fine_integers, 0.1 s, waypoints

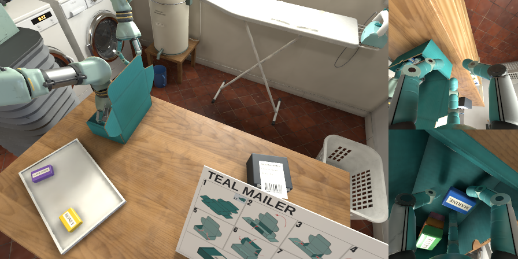R 537 -74 844, 0 0 -100, -98 19 0, 54, tips 0 -33 147, 31 17 146, -32 19 147. L 545 163 951, 16 -33 -93, 17 94 -30, 39, tips 0 27 147, 23 -14 146, -24 -13 146. Base. Camera 894 -504 1466, -6 58 -81, 98 17 5
53662,-7387,84367,19970,-24215,9,5409,0,-3285,14665,3055,1747,14647,-3215,1850,14662,54487,16343,95111,2123,29025,-4808,3864,0,2746,14654,2338,-1392,14632,-2376,-1343,14623,0,0,0

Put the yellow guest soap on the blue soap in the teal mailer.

53706,-7375,85338,19992,-24225,2,5490,0,-3515,14621,3153,1816,14641,-3145,1847,14657,54488,16338,95102,2143,29004,-4766,3864,0,2818,14641,2373,-1402,14642,-2317,-1294,14592,-29,-58,7
